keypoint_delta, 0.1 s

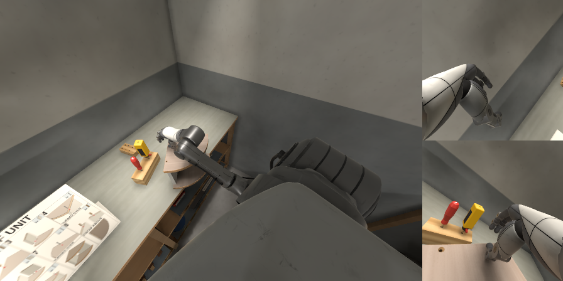R -236 584 490, -35 91 21, -78 -41 48, 38, tips 16 29 127, 25 83 135, 6 83 135, -11 83 131. L -620 338 223, -38 90 22, 55 41 -73, 42, tips 12 -11 131, 16 -91 132, 7 -47 80, -11 -44 71. Base. Head -43 49. Camera 807, 0 75 66, 100 0 0

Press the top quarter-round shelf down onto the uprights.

R498509502517508490482489512t496477505i499500500m500499500r500500500 L498502503504501496499498503t500500500i499500500m500499500r500500500 E500500
